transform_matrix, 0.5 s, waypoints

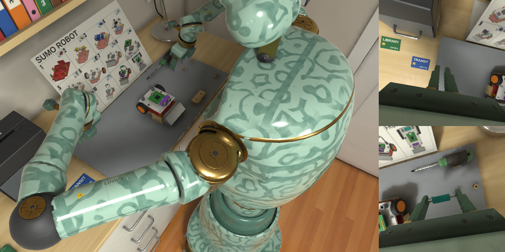R 483 -232 97, 32 0 -95, -1 -100 0, 65. L 483 276 174, 33 1 -94, 0 -100 -1, 12. Base. Camera -42 491 897, 31 -49 -82, -84 -55 1
right matrix: 0.948 -0.006 0.319 0.483 -0.006 -1.000 0.000 -0.232 0.319 -0.002 -0.948 0.097; gripper: 0.065
left matrix: 0.945 0.002 0.328 0.483 0.000 -1.000 0.007 0.276 0.328 -0.007 -0.945 0.174; gripper: 0.012
base: 0.000 0.000 0.000

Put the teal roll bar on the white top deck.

right matrix: 0.948 -0.006 0.319 0.486 -0.006 -1.000 0.000 -0.099 0.319 -0.002 -0.948 0.130; gripper: 0.055
left matrix: 0.945 0.002 0.328 0.482 0.000 -1.000 0.007 0.276 0.328 -0.006 -0.944 0.174
